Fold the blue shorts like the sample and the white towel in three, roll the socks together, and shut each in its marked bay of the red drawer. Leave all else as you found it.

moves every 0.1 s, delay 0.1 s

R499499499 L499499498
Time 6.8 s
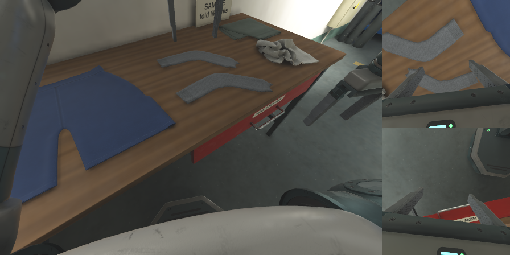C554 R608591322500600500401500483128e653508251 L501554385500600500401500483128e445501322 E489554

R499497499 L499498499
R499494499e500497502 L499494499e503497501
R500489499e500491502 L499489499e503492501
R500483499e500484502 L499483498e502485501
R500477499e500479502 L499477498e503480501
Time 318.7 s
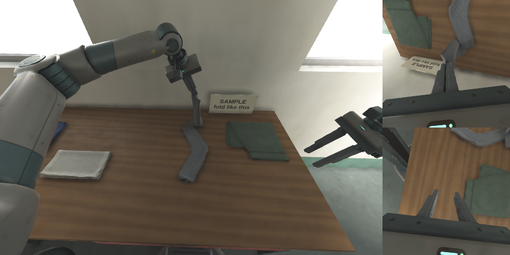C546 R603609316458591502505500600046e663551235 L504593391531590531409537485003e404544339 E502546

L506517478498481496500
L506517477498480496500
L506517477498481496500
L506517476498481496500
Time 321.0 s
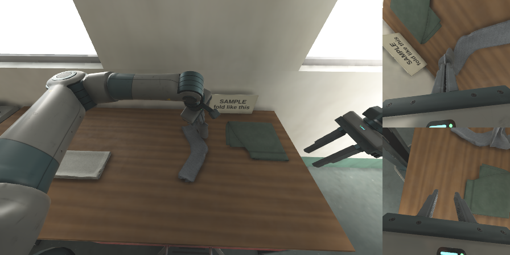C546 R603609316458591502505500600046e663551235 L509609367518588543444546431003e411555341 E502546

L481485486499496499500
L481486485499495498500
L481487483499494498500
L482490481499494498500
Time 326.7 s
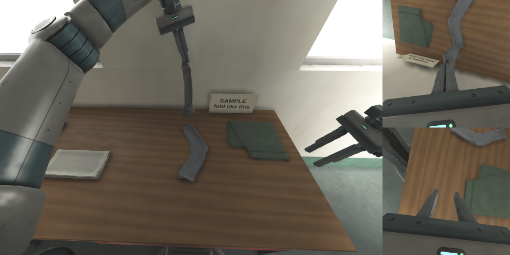C546 R603607316458591502505500600046e663551235 L493560405524597506407524474003e425525340 E502546

hold
hold
hold
hold
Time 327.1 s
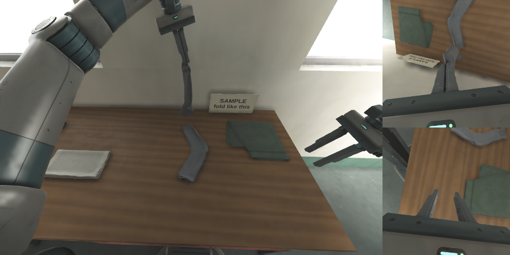C546 R603607316458591502505500600046e663551235 L493560405524597506406524475003e426525340 E502546

hold
hold
hold
hold
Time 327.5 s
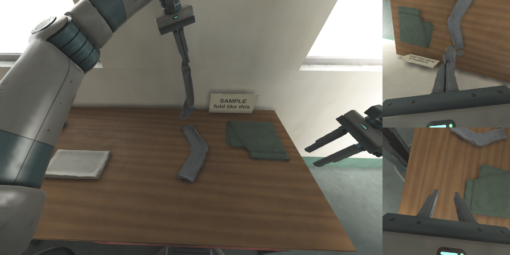C546 R603607316458591502505500600046e663551235 L493560405524597506406524475003e426525340 E502546

hold
hold
hold
hold
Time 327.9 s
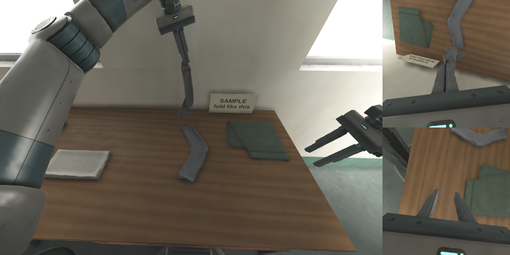C546 R603607316458591502505500600046e663551235 L493560405524597506406524475003e426525340 E502546

hold
hold
hold
hold
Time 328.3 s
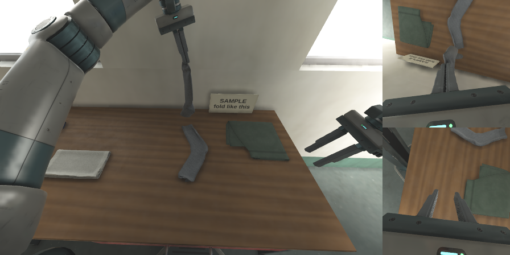C546 R603607316458591502505500600046e663551235 L493560405524597506406524475003e426525340 E502546

hold
hold
hold
hold
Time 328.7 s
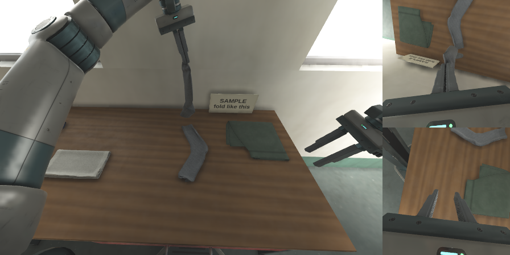C546 R603607316458591502505500600046e663551235 L493560405524597506406524475003e426525340 E502546

hold
hold
hold
hold
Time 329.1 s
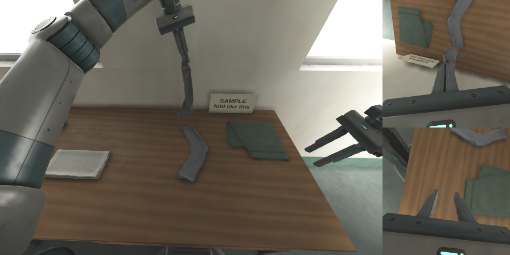C546 R603607316458591502505500600046e663551235 L493560405524597506406524475003e426525340 E502546

hold
hold
hold
hold
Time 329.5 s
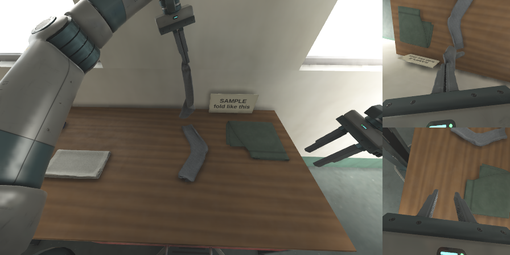C546 R603607316458591502505500600046e663551235 L493560405524597506406524475003e426525340 E502546

hold
hold
hold
hold
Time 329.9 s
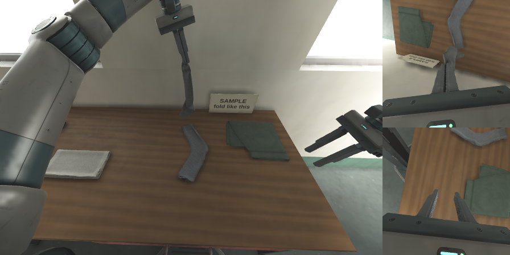C546 R603607316458591502505500600046e663551235 L493560405524597506406524475003e426525340 E502546

hold
hold
hold
hold
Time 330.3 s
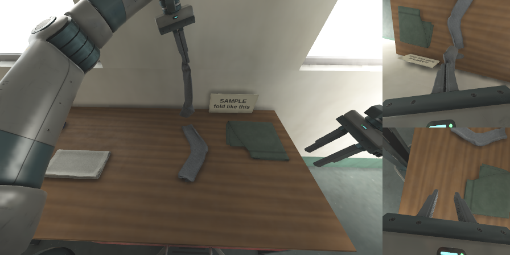C546 R603607316458591502505500600046e663551235 L493560405524597506406524475003e426525340 E502546

hold
L500501500500503501500
L501504501500506502500
L504508502500510503500
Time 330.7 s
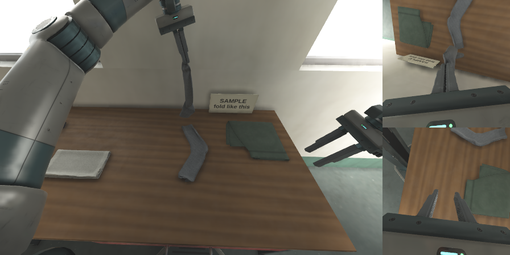C546 R603607316458591502505500600046e663551235 L494560406523597505406524477003e427525341 E502546

L505511502500514503500
L506512501500516504500
L505512500500517504500
L505513498500516504500
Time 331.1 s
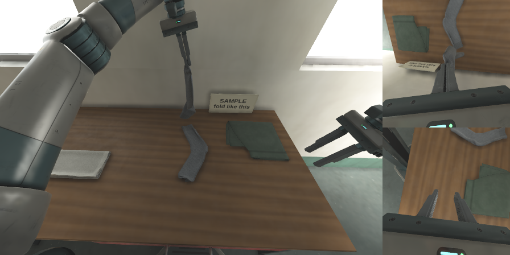C546 R603607316458591502505500600046e663551235 L496564406520598501402520493003e434526341 E502546

L504515496500513503500
L504517489501509502500
L503518482
L502516475500502500500
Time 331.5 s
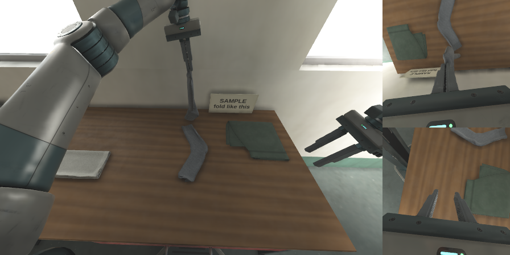C546 R603607316458591502505500600046e662551235 L498571403516599500401516506003e434529342 E502546

L502514471
L501511468
L501509467
L501509467
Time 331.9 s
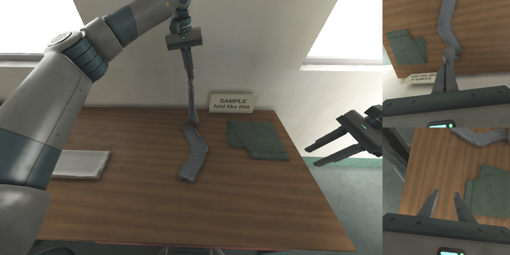C546 R603607316458591502505500600046e663551235 L499575395517599500402517506003e425533342 E502546

L500509469501499499500
L500512471503498499500
L500514472505497498500
L500516473507497497500
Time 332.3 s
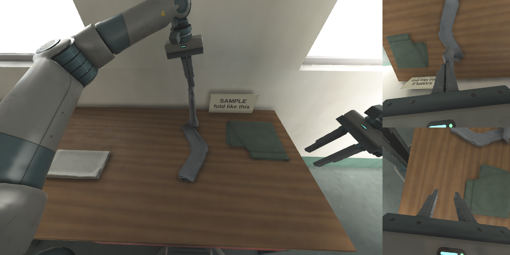C546 R603607316458591502505500600046e663551235 L499579384518598504402518504003e417537341 E502546

L500517474507496497500
L500519476507496497500
L500519477506497497500
L500517481506497498500
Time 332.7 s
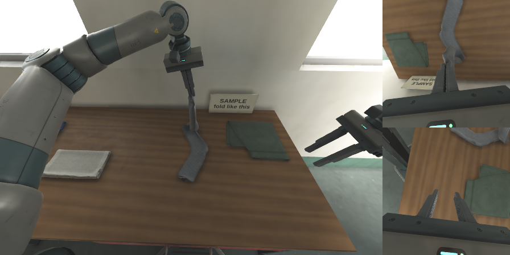C546 R603607316458591502505500600046e663551235 L499585377520597512402520501003e408541340 E502546

L500513484504498498500
L499508490
L499503495501500499500
hold
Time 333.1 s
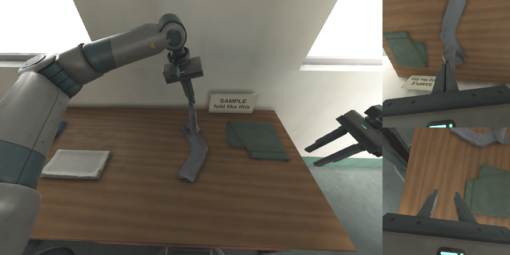C546 R603607316458591502505500600046e663551235 L499589374522596516402522500003e405544340 E502546

hold
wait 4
L499502496500497499500
L499504494500494499500
L500509490500489497500
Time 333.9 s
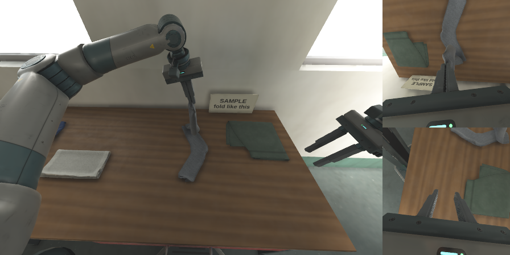C546 R603607316458591502505500600046e663551235 L499589373522596517403522499003e405544339 E502546

L500511488500486496500
L500514485500484496500
L500515484499483496500e493507498
L500516484499483495500e495508499
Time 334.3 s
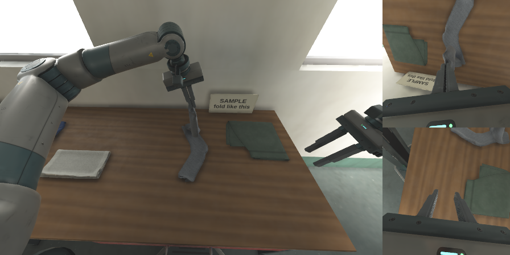C546 R603607316458591502505500600046e663551235 L500593370523595520405526484003e403547339 E502546

Re500499502 L501516484499482495500
L501516484499482495500
L500517484499482496500
L500516485499482497500
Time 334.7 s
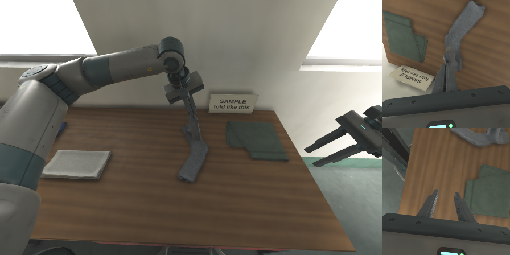C546 R603608316458591502505500600046e663551235 L500600364523594524413531462003e402551339 E502546

L500515485499483497500
L500515485499483497500
L500515485498482497500
L499516485498482497500
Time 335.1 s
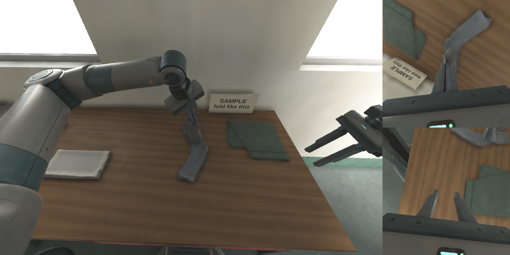C546 R603608316458591502505500600046e663551235 L500604360521594527422533447003e402554339 E502546

L499516485498482498500
L499517485498482498500
L500516485498483498500
L500514487498485498500
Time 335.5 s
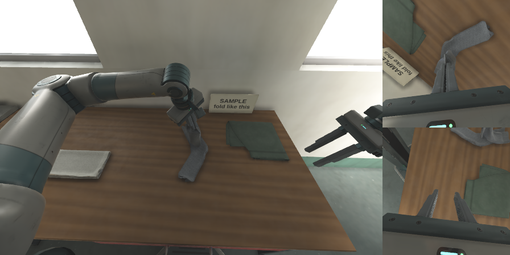C546 R603608316458591502505500600046e663551236 L501611355517594529437533430003e405558339 E502546

L500511490499489498500
L499506493500493499500
hold
hold
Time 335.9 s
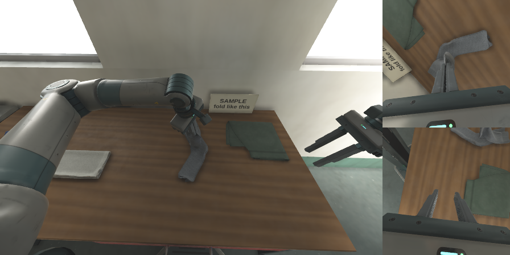C546 R603608316458591502505500600046e663551236 L501614352516594530445534424003e406561340 E502546

hold
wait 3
L502499498499497499500
L505500496499494499500
L509501493498489499500
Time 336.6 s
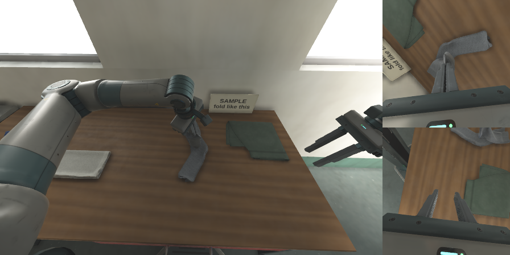C546 R603607316458591502505500600046e663551236 L501614352515594530447533422003e407561340 E502546

L511503491498486499500
L512505489497484499500
L510506488497483499500
L508508487497482499500
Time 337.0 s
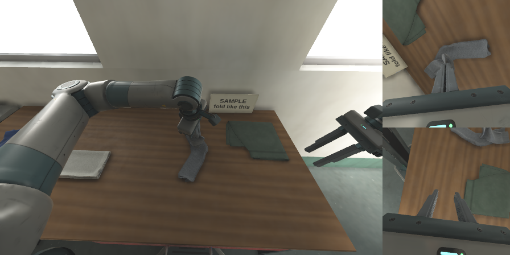C546 R603608316458591502505500600046e663551236 L505615349511595529462531413003e415563342 E502546

L505509487497483499500
L503510486497486499500
L501512484497489499500
L499516482497495500500
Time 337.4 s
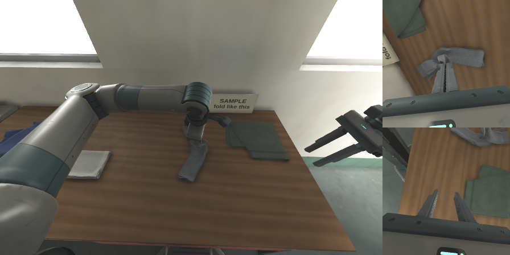C546 R603608316458591502505500600046e663551236 L507618346507596528476529407003e420566342 E502546

L497519481497500500500
L495521481498504500500
L494522482498504500500
L493523482499504500500
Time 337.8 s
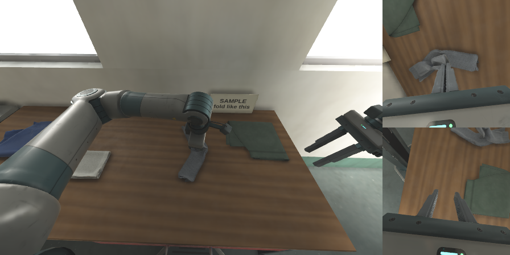C546 R603608316458591502505500600046e663551236 L506626339507597525476526406003e419571341 E502546

L492522484499504501500
L492519486e494510497
L493515489499503500500
L495508493
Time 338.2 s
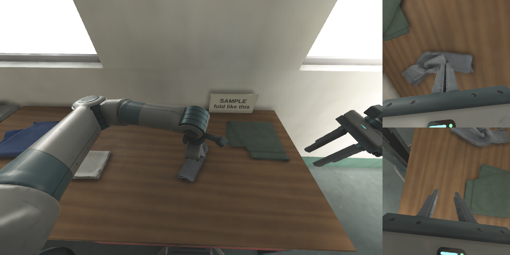C546 R603608316458591502505500600046e663551236 L504632335507597524473525407003e417575340 E502546

hold
hold
hold
hold
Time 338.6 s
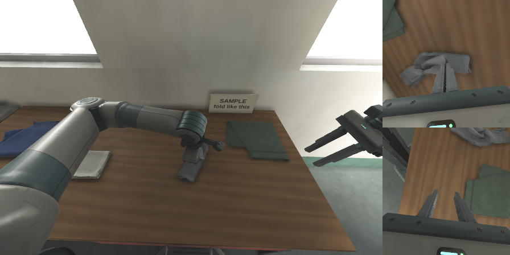C546 R603607316458591502505500600046e663551236 L503634334508597523472524407003e416576340 E502546

hold
L495499499500502500500
L489499499501505500500
L482499499501509500500
L476499500501513500500
L472499500501515500500
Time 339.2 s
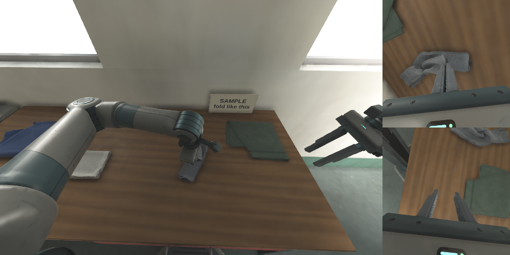C546 R603607316458591502505500600046e663551236 L499633334509597523466525409003e410575338 E502546

L470500500501516500500
L471500500502516499500
L471500500502515499500
L471501499502515499500
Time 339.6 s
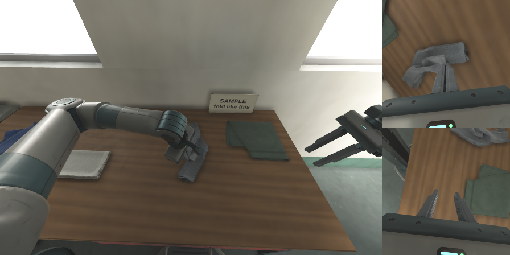C546 R603607316458591502505500600046e663551236 L490634334514596523450527418003e396573334 E502546

L471502497501514499500
L472504496501514499500
L472506495501514499500
L473508493501514499500
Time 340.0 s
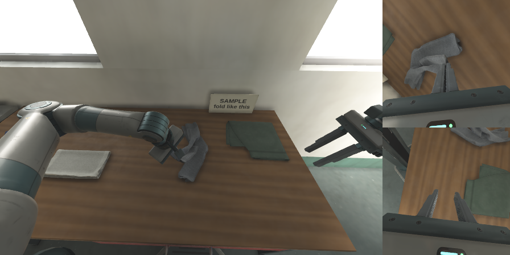C546 R603607316458591502505500600046e663551236 L481635334519596522438529427003e383572328 E502546

L474509492501513499500
L478509493501511499500
L483507494501509499500
L489504496
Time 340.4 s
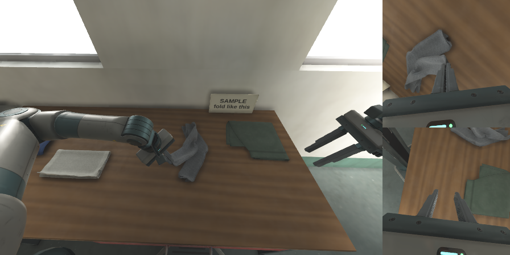C546 R603607316458591502505500600046e663551236 L473638332523595520428530437003e372573321 E502546

hold
hold
hold
hold
hold
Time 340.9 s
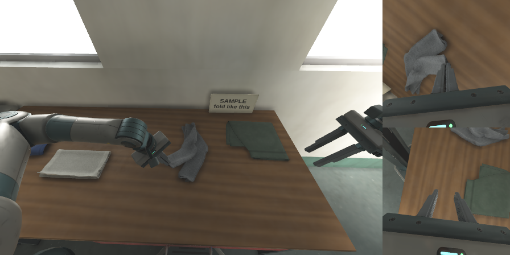C546 R603607316458591502505500600046e663551236 L471639332524595519426531440003e370573319 E502546

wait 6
L502501497500499500500
L506502494500498501500e510501508
L512504491499497501500
L516504489499495501500
L519505488499494501500
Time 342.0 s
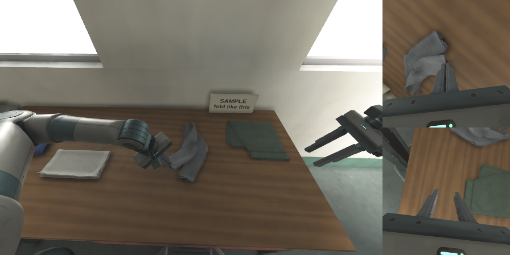C546 R603608316458591502505500600046e663551236 L475640329522596519428530437003e375574322 E502546

L521506488499494502500
L521507490498493502500
L521507492497492503500
L521507493496490503500
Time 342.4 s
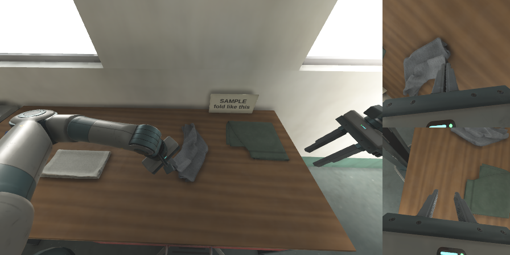C546 R603608316458591502505500600046e663551236 L482642326518596519433527431003e386579328 E502546

L522507493496489503500
L522507493496489503500
L521506494496489503500
L518505495497491503500
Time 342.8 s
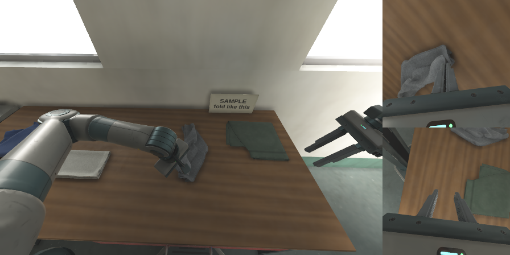C546 R603608316458591502505500600046e663551236 L489645324512598516441520422003e398582333 E502546

L514504497497492502500
L509502498
hold
hold
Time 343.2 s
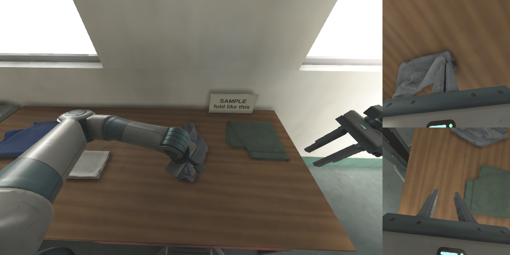C546 R603608316458591502505500600046e663551236 L493646323509599514446517418003e405584334 E502546

hold
hold
L498505497499497501500
L496510495497494502500
L495515494495492503500
